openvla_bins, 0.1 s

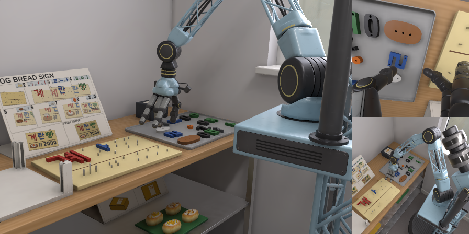R -37 11 1578, -4 97 25, -56 18 -81, 66, tips 0 -46 176, 30 119 162, 0 44 178, -30 122 159. Camera 490, 3 -97 -25

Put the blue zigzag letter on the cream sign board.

135 131 135 127 139 130 112 128 128 128 128 128 128 128 128 128 128 128 128
